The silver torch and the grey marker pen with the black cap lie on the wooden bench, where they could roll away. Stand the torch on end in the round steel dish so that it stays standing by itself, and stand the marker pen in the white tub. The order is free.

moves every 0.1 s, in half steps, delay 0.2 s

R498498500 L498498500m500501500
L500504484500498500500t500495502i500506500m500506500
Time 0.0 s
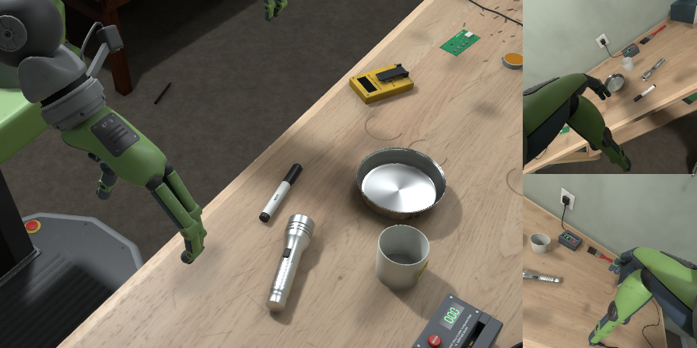C547 R460650375500600500580500440118t515472641i523610644m506610644e348568405 L483656497500600500421500561118t515527641i523390644m506390644e392564565

L505514458502496500500t500489502i500512500m500512500
L511526424503492497500t500489502i500512500m500512500
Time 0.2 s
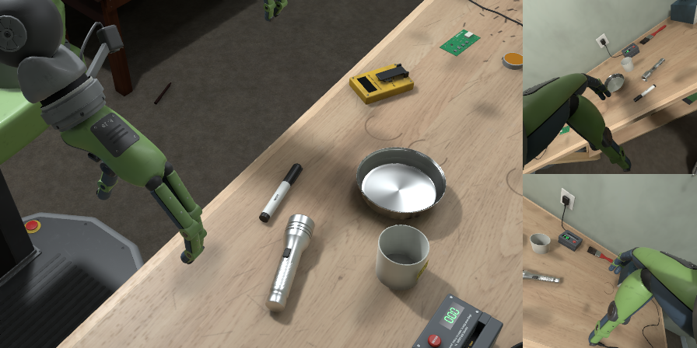C547 R460650375500600500580500440118t515472641i523610644m506610644e348568405 L483656497500600500421500561118t515527641i523390644m506390644e392564565

L517538395505488497500t500492503i500512500m500512500
R496498499 L521546376507486496500t500490500i500512500m500512500
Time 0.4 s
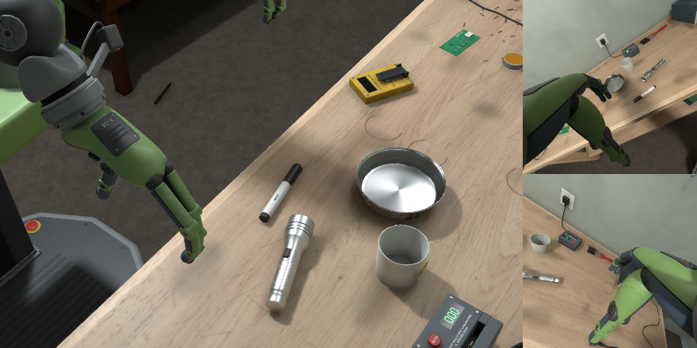C547 R460650375500600500580500440118t515472641i523610644m506610644e348568405 L484657494500600501420500560106t515520643i523399644m506399644e394563564

L520548366507486496500i500512500m500512500
R496498501 L521550362505486495500t500495498i500512500m500512500
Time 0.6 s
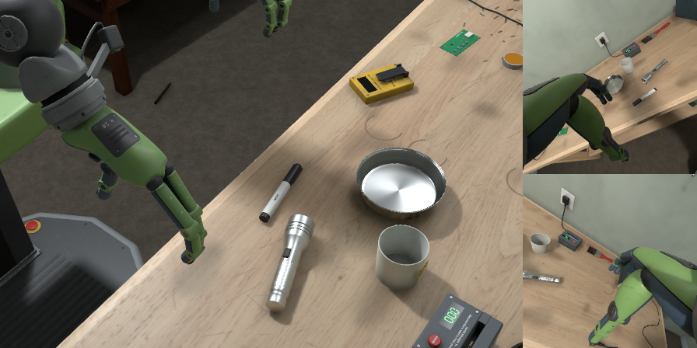C547 R460650375500600500580500440118t515472641i523610644m506610644e348568405 L485660486501600503418499557095t515516645i523406644m506406644e399562559

L523548361505486495500t500495500i500505500m500505500
L523550361504486493500t500493499i500504500m500504500
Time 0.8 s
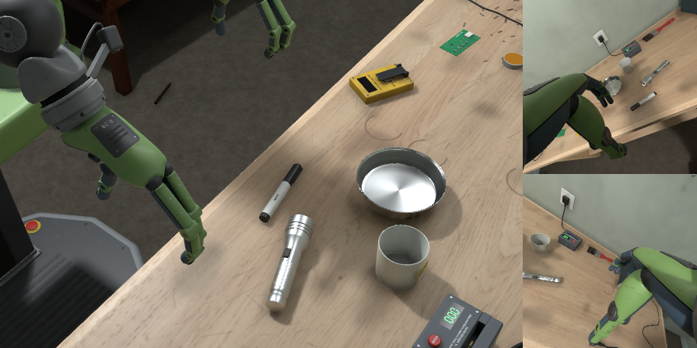C547 R460650375500600500580500440118t515472641i523610644m506610644e348568405 L487665474501600506416498554079t515510646i523416644m506416644e413563551

L523550361504486493500t500491499
L523554361504484493500t500493500
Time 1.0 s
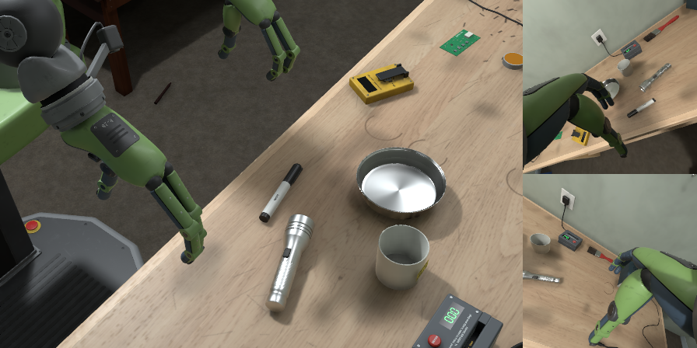C547 R460650375500600500580500440118t515472641i523610644m506610644e348568405 L489668466502600507414498551076t515508645i523418644m506418644e419564549

L522554364505484495500t500498501i500504500m500503500
L522558366507484494500t500483504i499513498m500507499
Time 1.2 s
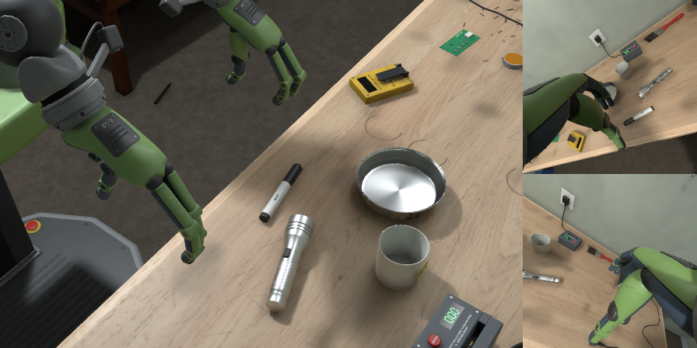C547 R460650375500600500580500440118t515472641i523610644m506610644e348568405 L491672455503600509412498548069t515503644i523419644m506419644e430568542

L522560366507486494500t500499500i500499500m500499500
L523562367507486494500m500497500
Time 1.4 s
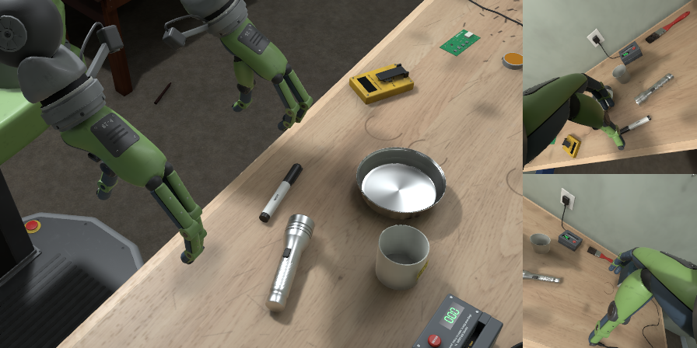C547 R460650375500600500580500440118t515472641i523610644m506610644e348568405 L493677443504599511410499543059t515498646i523424644m506422644e443574529

L521566368507486494500
L520572372507486496500i500498500m500499500
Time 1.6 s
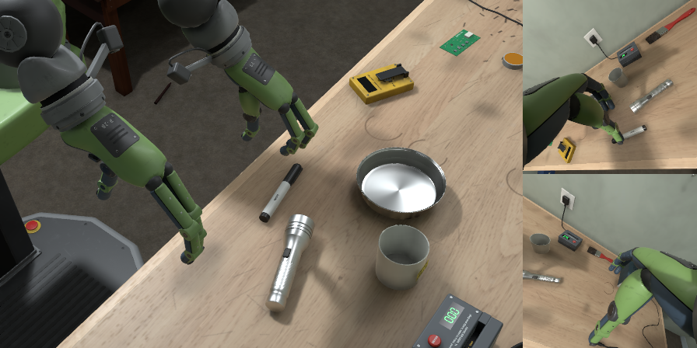C547 R460650375500600500580500440118t515472641i523610644m506610644e348568405 L495681435504599512409499541056t515494647i523424643m506422643e446577524

L519578377507486494500
L516582394507486494500
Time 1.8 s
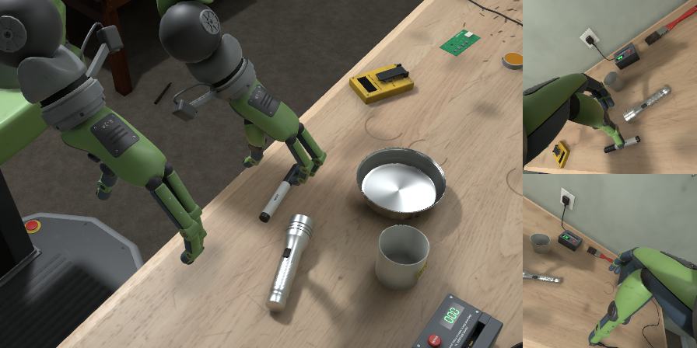C547 R460650375500600500580500440118t515472641i523610644m506610644e348568405 L497686425505599515407499537064t515499645i523420644m506419644e452583514

L514582417505488495500
L508566447
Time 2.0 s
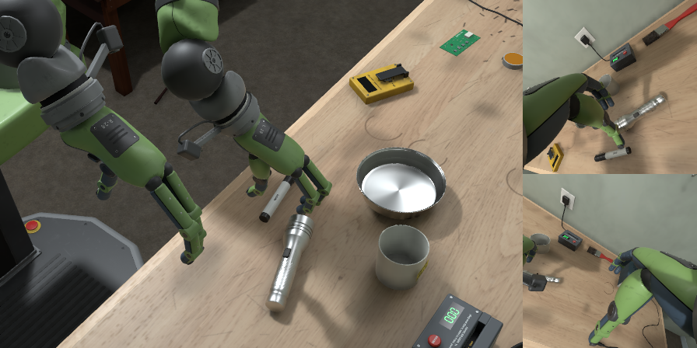C547 R460650375500600500580500440118t515472641i523610644m506610644e348568405 L498692416505598517406499534064t515499645i523420644m506419644e455589503

L504540472501496498500
hold
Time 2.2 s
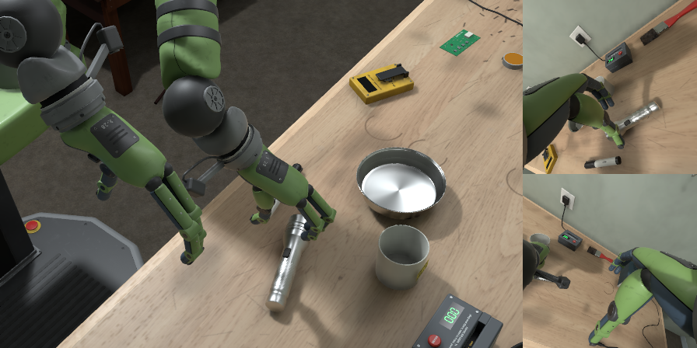C547 R460650375500600500580500440118t515472641i523610644m506610644e348568405 L500699408505598519405499530064t515499645i523420644m506419644e457598491

hold
hold
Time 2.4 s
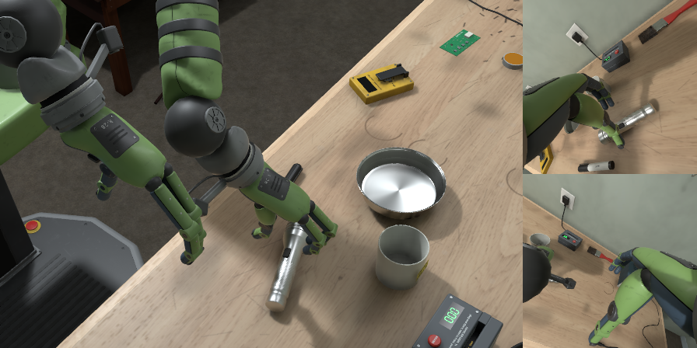C547 R460650375500600500580500440118t515472641i523610644m506610644e348568405 L500701407506598519404500529064t515499645i523420644m506419644e458600489

L498500500
hold
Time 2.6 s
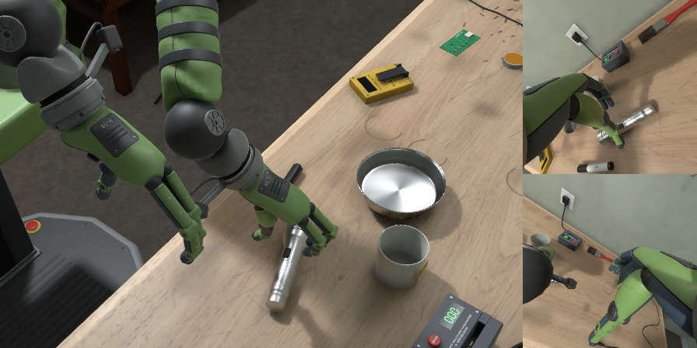C547 R460650375500600500580500440118t515472641i523610644m506610644e348568405 L500702407506598519404500529064t515499645i523420644m506419644e458600488

hold
hold
L497496503
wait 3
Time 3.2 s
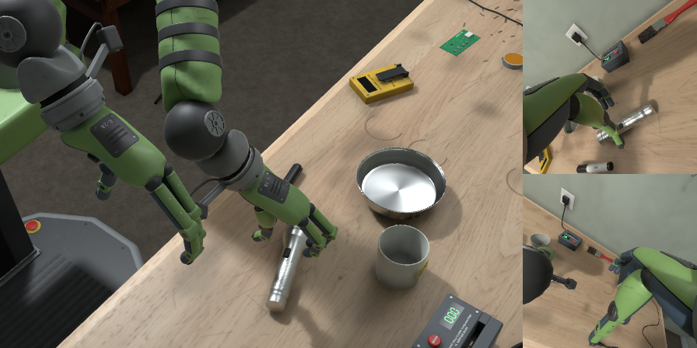C547 R460650375500600500580500440118t515472641i523610644m506610644e348568405 L500702407506598519404500529064t515499645i523420644m506419644e458600488

L498502500t500499500
L499526502t500495501i500505500m500505500
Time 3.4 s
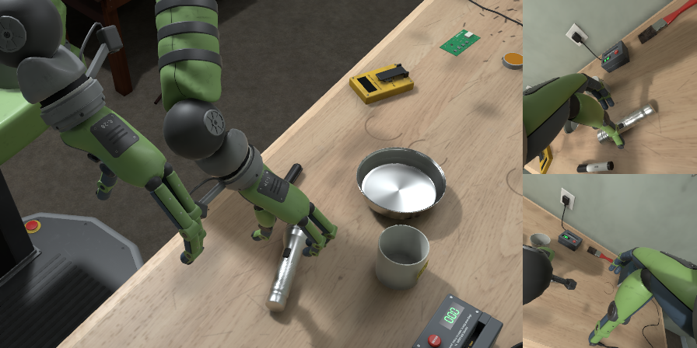C547 R460650375500600500580500440118t515472641i523610644m506610644e348568405 L500702407506598519404500529064t515499645i523420644m506419644e458600488

L499554502
L499578504t500495501i500505500m500505500e518542479
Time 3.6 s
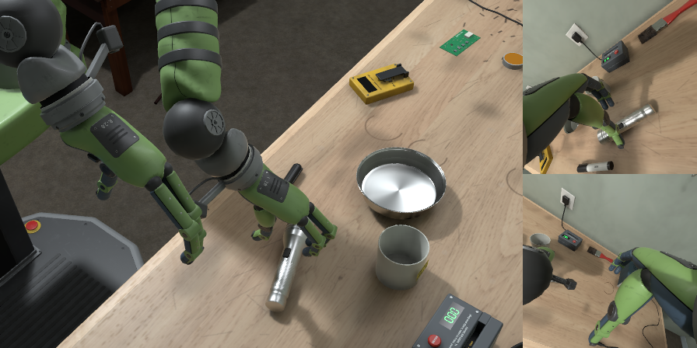C547 R460650375500600500580500440118t515472641i523610644m506610644e348568405 L500702407506598519404500529063t515498645i523420644m506420644e458600488

L499584506t500494500i500507500m500506500e519546477
L499576506t500489500i500511500m500511500e518542479
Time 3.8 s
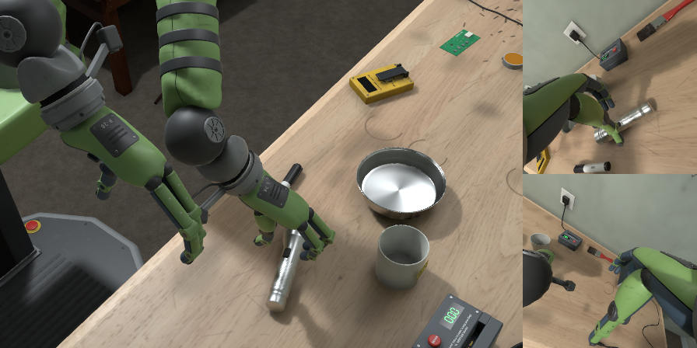C547 R460650375500600500580500440118t515472641i523610644m506610644e348568405 L500708407506598519404500529055t515494646i523424644m506424644e459603487

L499558506t499489500i500512500m500512500e515534484
L499538504t499489500i500511500m500512500
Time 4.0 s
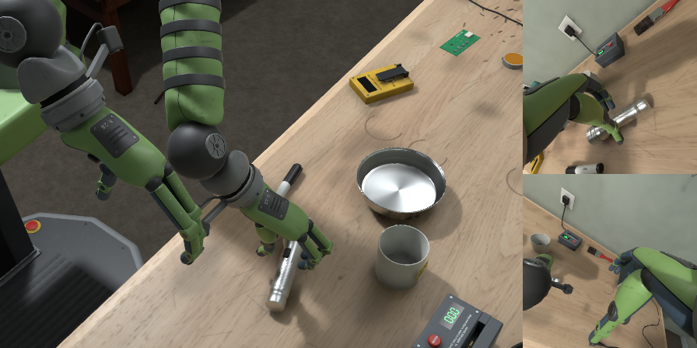C547 R460650375500600500580500440118t515472641i523610644m506610644e348568405 L500713407506598519404500529048t515491646i523428644m506427644e460605486

Lt500496501i500502499m500499500
Lt501486501i499506497m500500498
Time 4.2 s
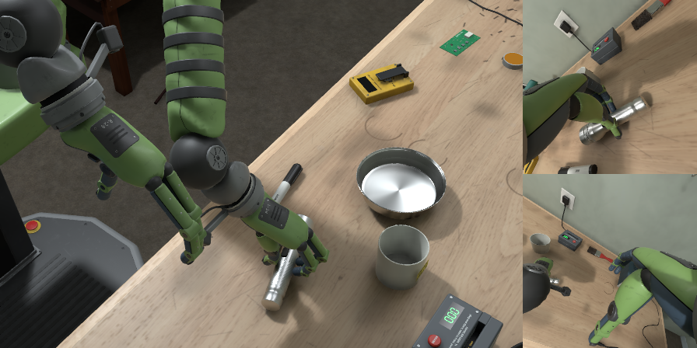C547 R460650375500600500580500440118t515472641i523610644m506610644e348568405 L500717408506598519404500529031t515482647i523436644m506436644e461607485

Lt502474500i498512494m500504496
Lt503472499i498514494m500508496
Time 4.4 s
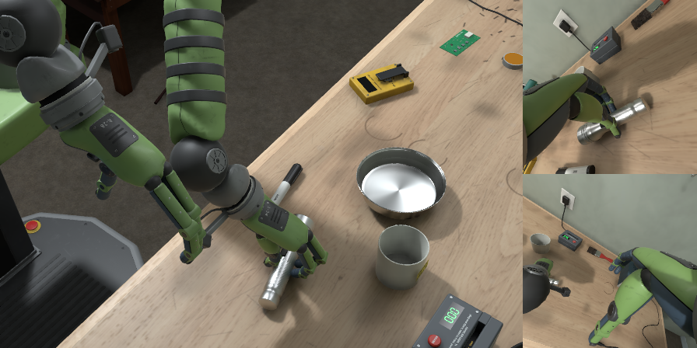C547 R460650375500600500580500440118t515472641i523610644m506610644e348567405 L500718408506598519404500529031t514482647i523437644m506435644e461608484

Lt503471498i498518494m500511497
hold
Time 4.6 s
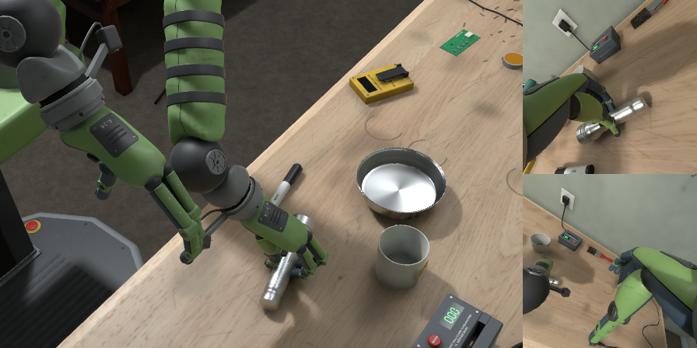C547 R460650375500600500580500440118t515472641i523610644m506610644e348568405 L500718407506598519404500529028t514478647i523437643m506434643e461608484

hold
Lt504472498
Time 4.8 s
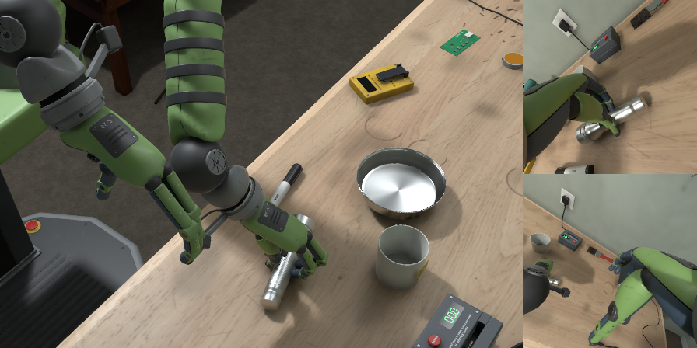C547 R460650375500600500580500440118t515472641i523610644m506610644e348568405 L500718407506598519404500529027t514478647i523437643m506435643e461608484

hold
hold
L504484507496500501500
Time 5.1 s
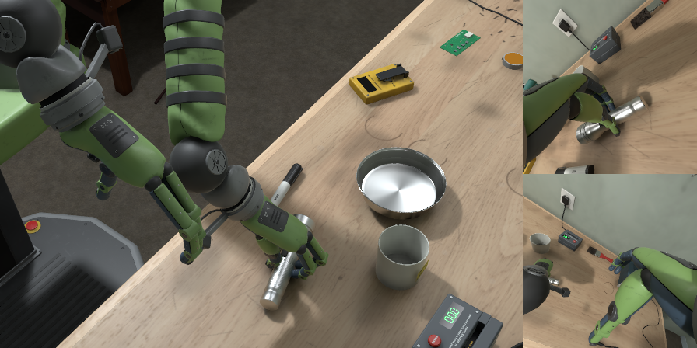C547 R460650375500600500580500440118t515472641i523610644m506610644e348568405 L500718407506598519404500529027t514478647i523437643m506435643e461608484

L511464510491500504500
L521442520477500507500
L530426524466500512500
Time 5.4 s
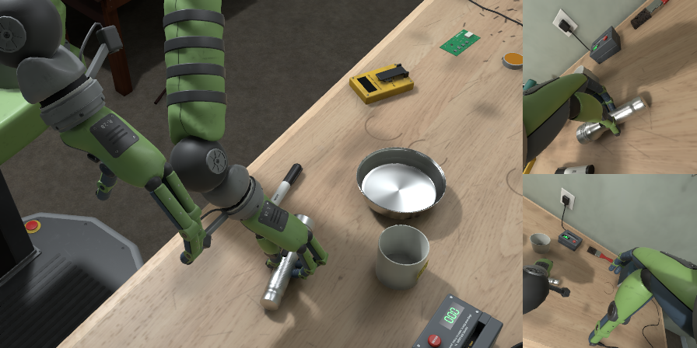C547 R460650375500600500580500440118t515472641i523610644m506610644e348568405 L500718408506598518404500529027t515477648i523437644m506435644e461608484

L539422534456500514500
L546424539450502516500
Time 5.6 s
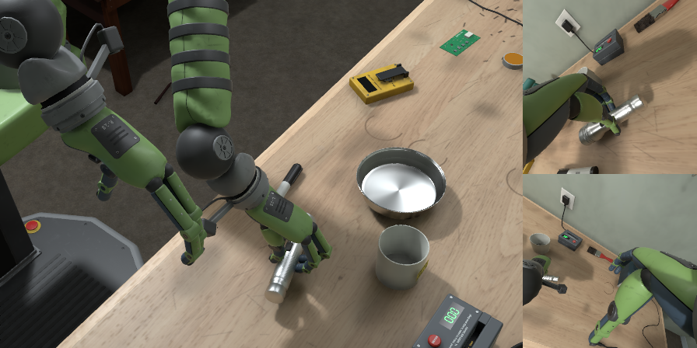C547 R460650375500600500580500440118t515472641i523610644m506610644e348568405 L502714409504599513404500529026t515477648i523437644m506435644e462606488

L552430546446502517500
L554434549446502517500
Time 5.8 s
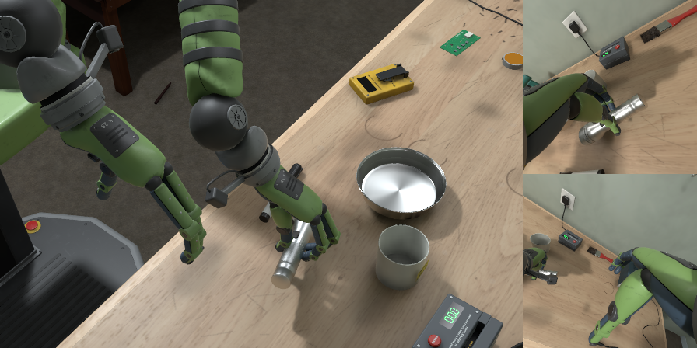C547 R460650375500600500580500440118t515472641i523610644m506610644e348568405 L505708410500600501404500529026t515477648i523437644m506435644e462602496

L557442552446502517500
L558448554446502517500
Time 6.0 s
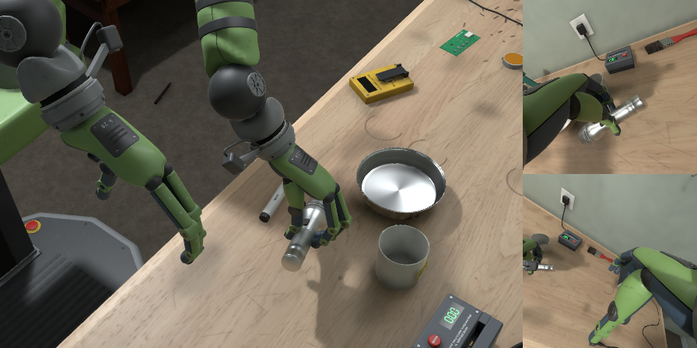C547 R460650375500600500580500440118t515472641i523610644m506610644e348568405 L508703413496599488405500530026t515477648i523437644m506435644e463598505

L561452558446502517500
L561458560446502517500
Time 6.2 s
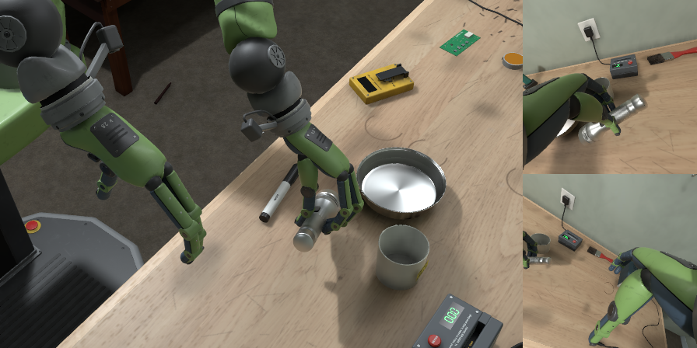C547 R460650375500600500580500440118t515472641i523610644m506610644e348568405 L513699416491596474405500531026t515477648i523437644m506435644e464596514

L562462562446502517500
L562468564446502517500
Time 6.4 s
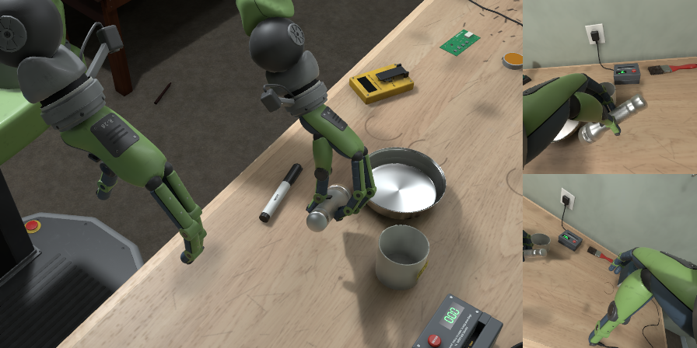C547 R460650375500600500580500440118t515472641i523610644m506610644e348568405 L517695419487591461405500531026t515477648i523437644m506435644e465595522

L562474566446502517500
L563478568444502517500e540584618
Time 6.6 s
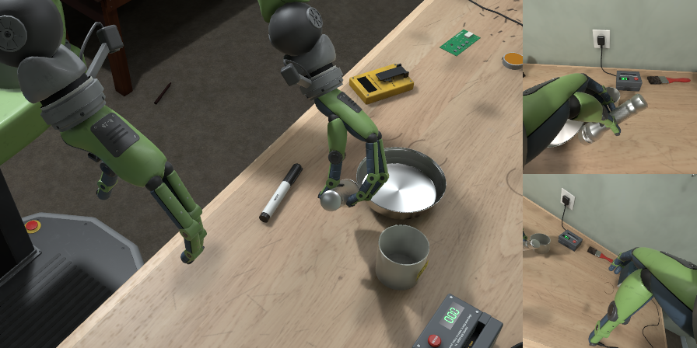C547 R460650375500600500580500440118t515472641i523610644m506610644e348568405 L522692423483584449405500532026t515477648i523437644m506435644e466596529

L565480569444502517500
L566484571444500517500
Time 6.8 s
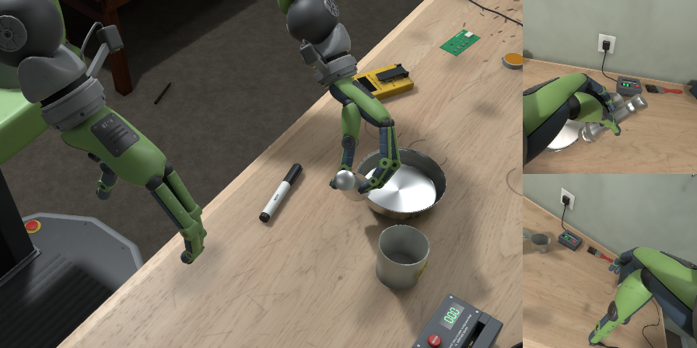C547 R460650375500600500580500440118t515472641i523610644m506610644e348568405 L526690427479575438405500532026t515477648i523437644m506435644e468599537

L564490571446502517500
L563494569446502517500t504473498m499511496e529590561
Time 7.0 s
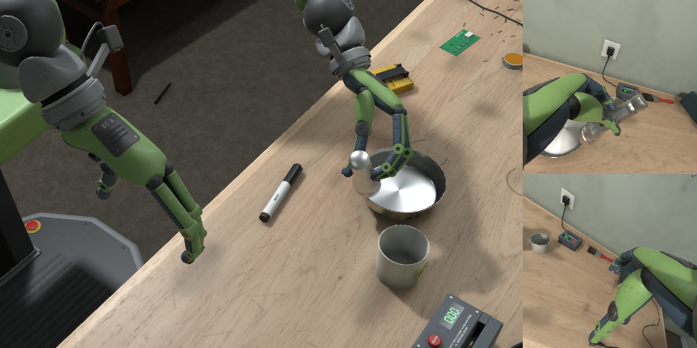C547 R460650375500600500580500440118t515472641i523610644m506610644e348568405 L531688432475564428406501533026t515477648i523437644m506435644e471606546

L565500569446502517500e530596550
L565506567446500517500e530604542
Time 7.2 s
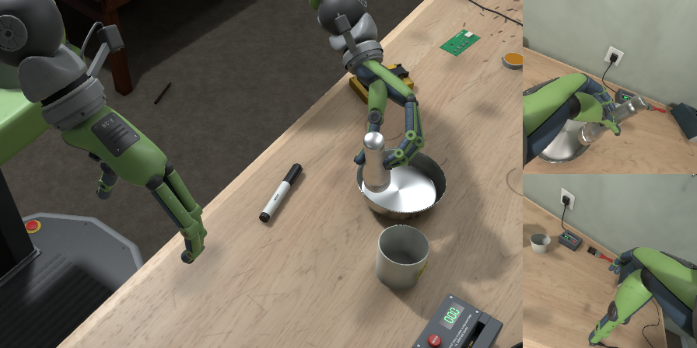C547 R460650375500600500580500440118t515472641i523610644m506610644e348568405 L536687436472553420406501533026t515477648i523437644m506435644e473611552

L558510563450500514500
L549510552458500512500
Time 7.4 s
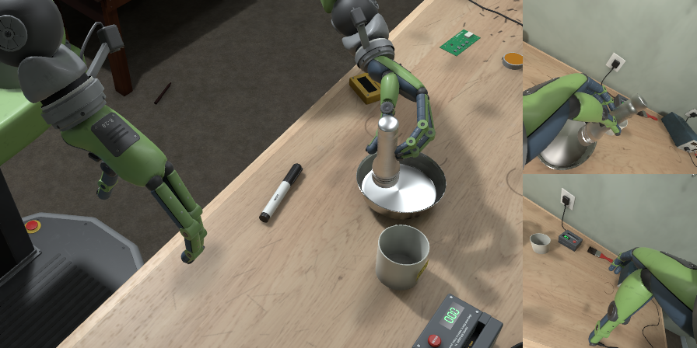C547 R460650375500600500580500440118t515472641i523610644m506610644e348568405 L541686441470540413406501533026t515477648i523437644m506435644e475618556

L531506536471500507500
L517502521
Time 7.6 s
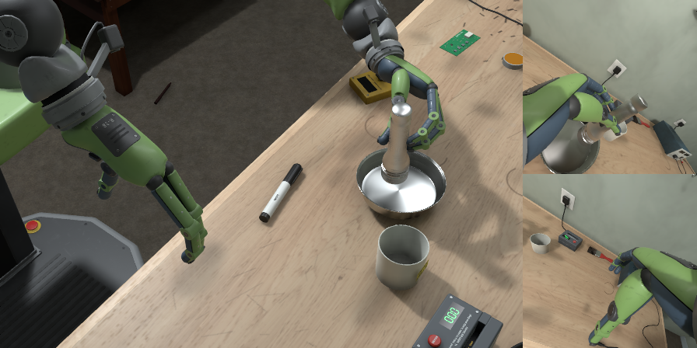C547 R460650375500600500580500440118t515472641i523610644m506610644e348568405 L546687446468527409406502533026t515477648i523437644m506435644e477625559

L504500507492500502500
L499498502
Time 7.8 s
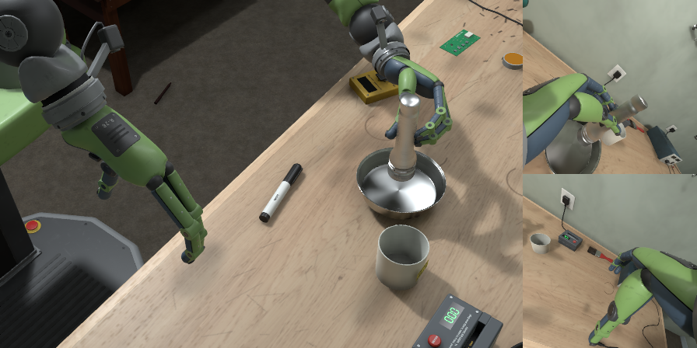C547 R460650375500600500580500440118t515472641i523610644m506610644e348568405 L549687449468519407406503533026t515477648i523437644m506435644e478631560

hold
hold
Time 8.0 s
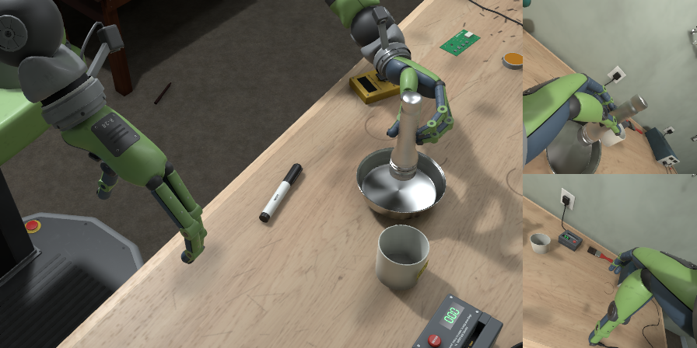C547 R460650375500600500580500440118t515472641i523610644m506610644e348568405 L549687449468517407406503533026t515477648i523437644m506435644e479633561

L498518500500500502500
L500536498501500504500
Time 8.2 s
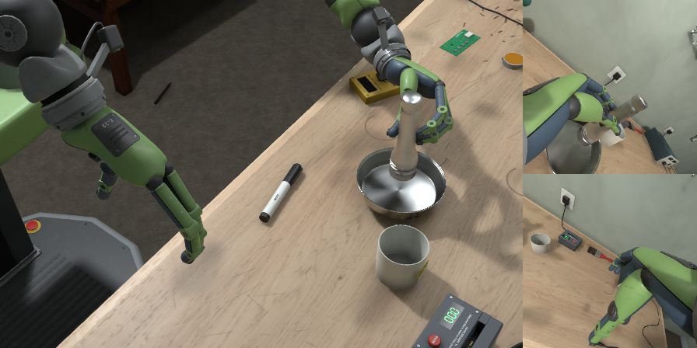C547 R460650375500600500580500440118t515472641i523610644m506610644e348568405 L549687449468516407406503533026t515477648i523437644m506435644e479633561

L500552498
L500552498501500504500
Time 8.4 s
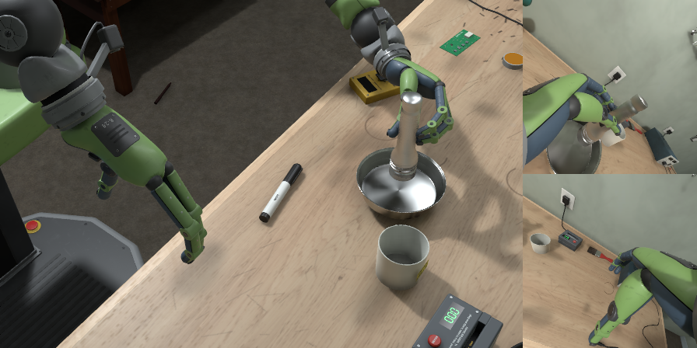C547 R460650375500600500580500440118t515472641i523610644m506610644e348568405 L549688449468516407406503533026t515477648i523437644m506435644e479633561

L498544499e508538498
L498534499e506534501
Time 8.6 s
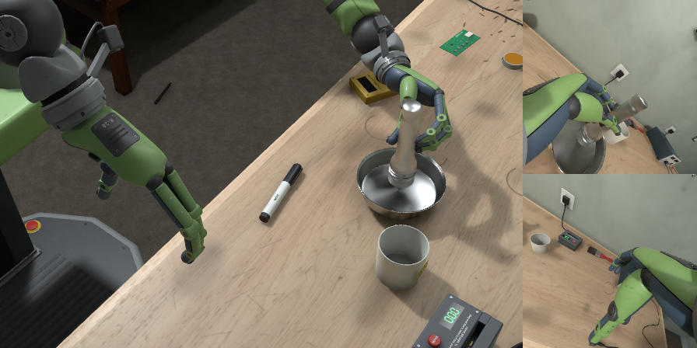C547 R460650375500600500580500440118t515472641i523610644m506610644e348568405 L549693449467516407406501533026t515477648i523437644m506435644e480636560

Le506528501
hold
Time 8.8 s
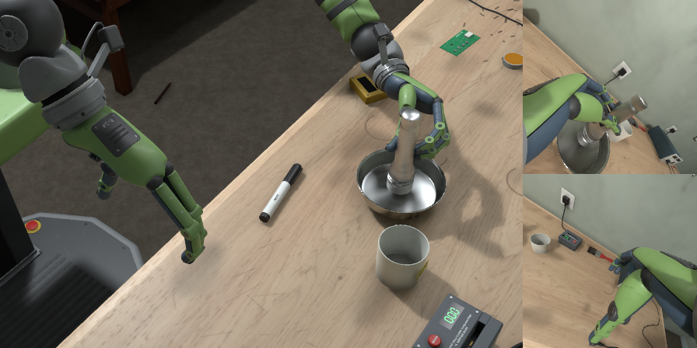C547 R460650375500600500580500440118t515472641i523610644m506610644e348568405 L549696449467516407406500533026t515477648i523437644m506435644e480639559

hold
L496500501
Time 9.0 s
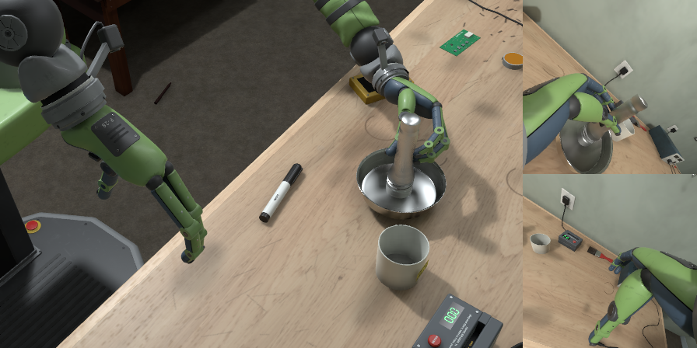C547 R460650375500600500580500440118t515472641i523610644m506610644e348568405 L550698449467516407406500533026t516477648i523437644m506435644e481641560

hold
hold
Lt501486500i499509497m500505498
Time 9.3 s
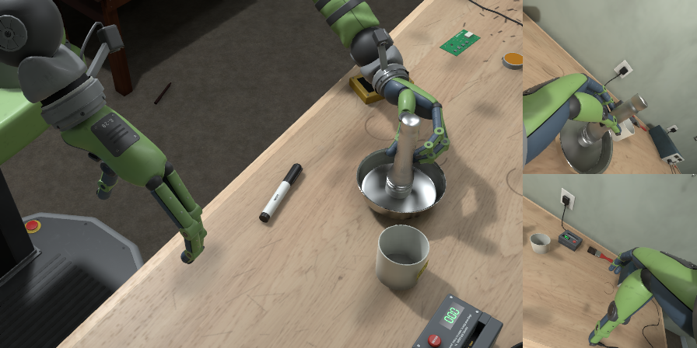C547 R460650375500600500580500440118t515472641i523610644m506610644e348568405 L549698449467516407406500533026t516477648i523437644m506435644e481642560

L498500500t499500500i500500501m500500501
Lt500501500i500499500m500499500
Lt500501500i500499500m500498500
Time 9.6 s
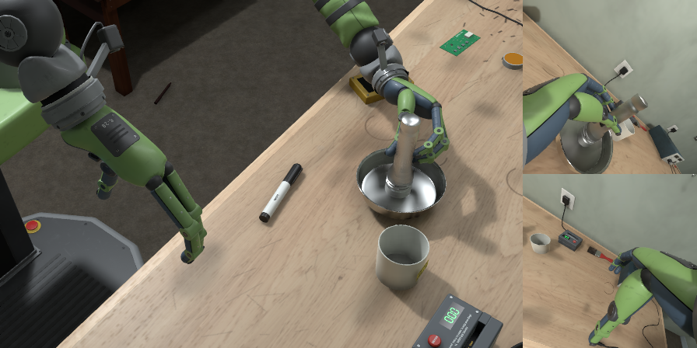C547 R460650375500600500580500440118t515472641i523610644m506610644e348568405 L549698449467516407406500533027t516478648i523436644m506435644e481642560

Lt500501500i500498499m500498499
Lt500502500i500498499m500497499
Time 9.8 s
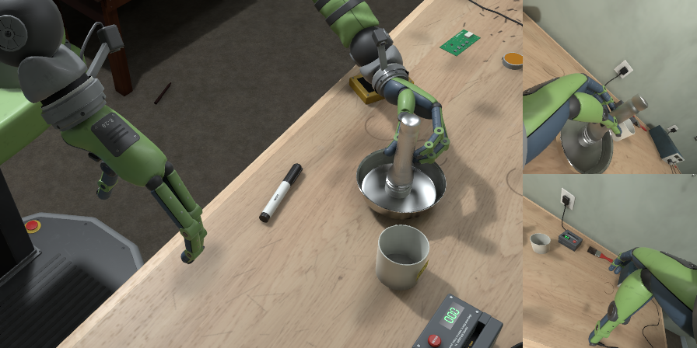C547 R460650375500600500580500440118t515472641i523610644m506610644e348568405 L549698449467516407406500533031t516480647i523435645m506434644e481642560

Lt500503500i500496499m500497500
Li500498500m500499500
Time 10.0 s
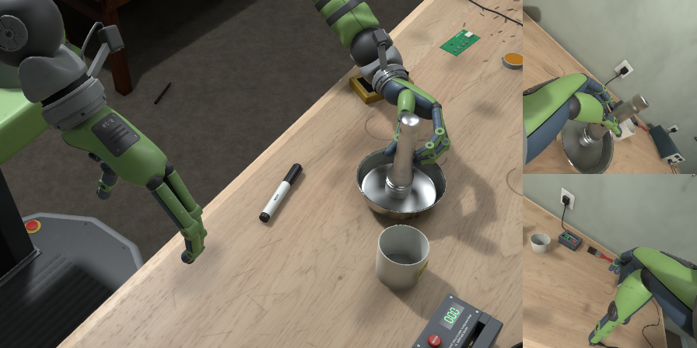C547 R460650375500600500580500440118t515472641i523610644m506610644e348568405 L550699449467516407406500533033t516481648i523433644m506432644e481642560

Lt499503499
Lt499503499
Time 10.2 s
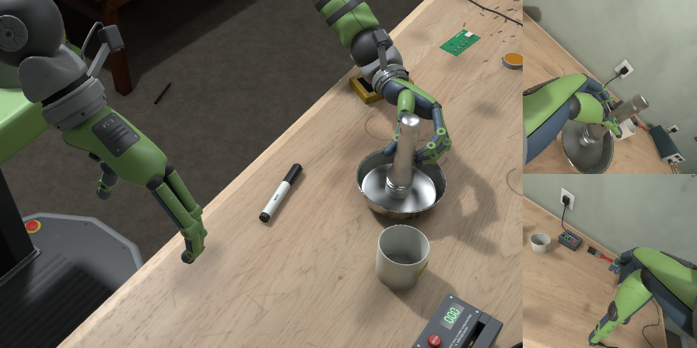C547 R460650375500600500580500440118t515472641i523610644m506610644e348568405 L550699449467516407406500533036t516482647i524431643m506431644e481642560

Lt499503499
hold
hold
Lt500501500
hold
L496496499
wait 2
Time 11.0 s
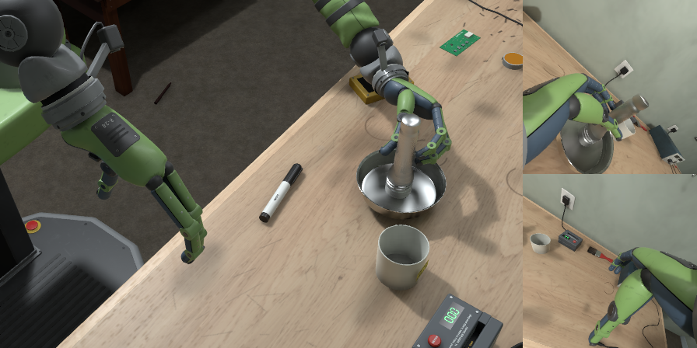C547 R460650375500600500580500440118t515472641i523610644m506610644e348568405 L549698449467516407406500533041t515487646i523431644m506431644e481642560

hold
R510510524500498500500t500503501i500497500m500497500 L504486516t500503500i500497500m500498500
R524524550500498502500t500508502i500492500m500492500 L511476537t500509499i500492500m500492500
R544540584499496504500t500510502i500488500m500488500 L521460565t500514498i500487500m500487500
